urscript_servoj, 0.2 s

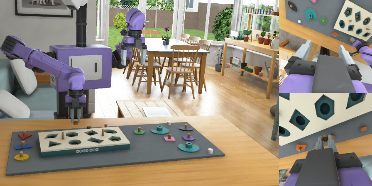R joints 124 40 50 109 -47 -80 99, 476 -174 86, 0 0 -100, -35 -94 0, 19. L joints 150 5 37 65 16 -112 67, 530 95 367, 0 0 -100, 0 -100 0, 94. Torso joints 804. Base. Camera 1970 -671 658, -84 47 -26, 48 88 5
servoj([2.1693, 0.7013, 0.8640, 1.9068, -0.8266, -1.3892, 1.7298]) # right
rq_move(202) # right
servoj([2.6130, 0.0837, 0.6377, 1.1340, 0.2749, -1.9616, 1.1684]) # left
rq_move(0) # left
set_torso([0.804])
set_base([0.000, 0.000, 0.0000])

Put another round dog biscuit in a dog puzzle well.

servoj([2.1456, 0.6965, 0.8645, 1.8270, -0.8090, -1.4047, 1.6663]) # right
rq_move(211) # right
servoj([2.6117, 0.0830, 0.6376, 1.1323, 0.2752, -1.9623, 1.1684]) # left
set_base([0.000, 0.000, -0.0005])
